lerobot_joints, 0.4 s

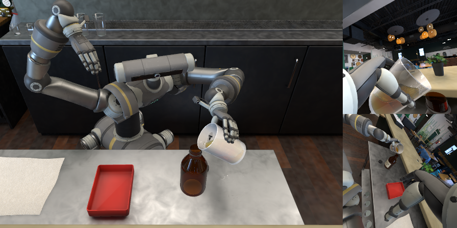R joints 91 129 34 101 -38 115 -147, 311 -301 380, 0 0 -100, 100 0 0, 81, tips 13 -10 103, 18 89 104, 3 90 105, -11 90 102, -24 88 86. L joints 149 18 -81 92 -146 39 -81, 801 -165 248, 37 -75 -54, -76 9 -65, 81, tips 12 13 102, 17 -90 104, 3 -85 106, -11 -84 103, -23 -88 85. Torso joints 55. Camera 1132 -704 838, -56 55 -62, 71 71 0
{"right_j1.pos": 91.0, "right_j2.pos": 129.1, "right_j3.pos": 34.0, "right_j4.pos": 100.7, "right_j5.pos": -37.8, "right_j6.pos": 115.3, "right_j7.pos": -147.0, "right_grip.pos": 100, "right_thumb_x.pos": 12.5, "right_thumb_y.pos": -10.4, "right_thumb_z.pos": 103.3, "right_index_x.pos": 17.8, "right_index_y.pos": 89.0, "right_index_z.pos": 104.3, "right_middle_x.pos": 3.3, "right_middle_y.pos": 89.6, "right_middle_z.pos": 105.3, "right_ring_x.pos": -10.6, "right_ring_y.pos": 89.9, "right_ring_z.pos": 102.2, "right_little_x.pos": -23.7, "right_little_y.pos": 87.8, "right_little_z.pos": 85.8, "left_j1.pos": 149.2, "left_j2.pos": 18.0, "left_j3.pos": -80.7, "left_j4.pos": 92.4, "left_j5.pos": -145.9, "left_j6.pos": 38.6, "left_j7.pos": -81.3, "left_grip.pos": 100, "left_thumb_x.pos": 11.8, "left_thumb_y.pos": 12.7, "left_thumb_z.pos": 102.3, "left_index_x.pos": 17.2, "left_index_y.pos": -90.2, "left_index_z.pos": 103.7, "left_middle_x.pos": 3.3, "left_middle_y.pos": -84.5, "left_middle_z.pos": 105.6, "left_ring_x.pos": -11.0, "left_ring_y.pos": -83.5, "left_ring_z.pos": 102.7, "left_little_x.pos": -23.4, "left_little_y.pos": -88.1, "left_little_z.pos": 85.4, "t1.pos": 55.1}

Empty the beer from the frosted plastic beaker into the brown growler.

{"right_j1.pos": 91.0, "right_j2.pos": 129.1, "right_j3.pos": 34.0, "right_j4.pos": 100.7, "right_j5.pos": -37.7, "right_j6.pos": 115.3, "right_j7.pos": -147.0, "right_grip.pos": 100, "right_thumb_x.pos": 12.5, "right_thumb_y.pos": -10.3, "right_thumb_z.pos": 103.3, "right_index_x.pos": 17.8, "right_index_y.pos": 89.0, "right_index_z.pos": 104.3, "right_middle_x.pos": 3.3, "right_middle_y.pos": 89.6, "right_middle_z.pos": 105.3, "right_ring_x.pos": -10.6, "right_ring_y.pos": 89.9, "right_ring_z.pos": 102.2, "right_little_x.pos": -23.7, "right_little_y.pos": 87.8, "right_little_z.pos": 85.8, "left_j1.pos": 149.2, "left_j2.pos": 18.0, "left_j3.pos": -80.8, "left_j4.pos": 92.5, "left_j5.pos": -145.9, "left_j6.pos": 38.6, "left_j7.pos": -81.4, "left_grip.pos": 90, "left_thumb_x.pos": 13.1, "left_thumb_y.pos": -37.2, "left_thumb_z.pos": 103.4, "left_index_x.pos": 17.6, "left_index_y.pos": -67.9, "left_index_z.pos": 108.8, "left_middle_x.pos": 3.1, "left_middle_y.pos": -69.5, "left_middle_z.pos": 105.5, "left_ring_x.pos": -10.0, "left_ring_y.pos": -78.5, "left_ring_z.pos": 103.7, "left_little_x.pos": -23.4, "left_little_y.pos": -87.2, "left_little_z.pos": 85.6, "t1.pos": 55.3}
